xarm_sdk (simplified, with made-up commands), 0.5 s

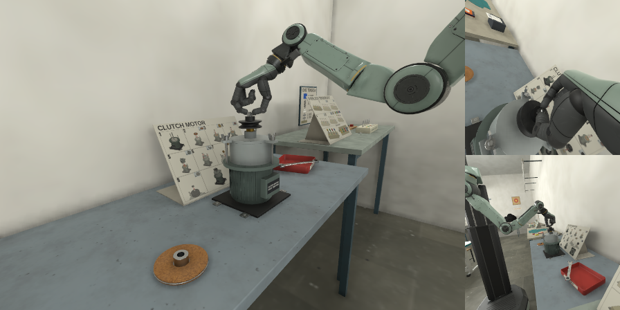R 238 622 289, -2 10 -99, -31 95 10, 5, tips 22 37 129, 24 68 130, 8 55 76, -13 52 68. Base. Camera -434 366 337, 88 42 -24, 42 -91 -4
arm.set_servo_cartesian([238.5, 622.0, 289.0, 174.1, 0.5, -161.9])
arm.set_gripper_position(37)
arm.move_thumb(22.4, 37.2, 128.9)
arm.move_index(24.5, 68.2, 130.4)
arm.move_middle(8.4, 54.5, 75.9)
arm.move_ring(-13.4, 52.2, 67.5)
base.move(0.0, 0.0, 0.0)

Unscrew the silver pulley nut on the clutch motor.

arm.set_servo_cartesian([236.2, 623.3, 287.9, 174.1, -0.1, -119.0])
arm.set_gripper_position(0)
arm.move_thumb(23.2, 46.3, 124.8)
arm.move_index(25.8, 60.7, 126.9)
arm.move_middle(8.4, 53.7, 76.5)
arm.move_ring(-13.3, 52.3, 67.6)
base.move(0.1, 0.0, 0.0)
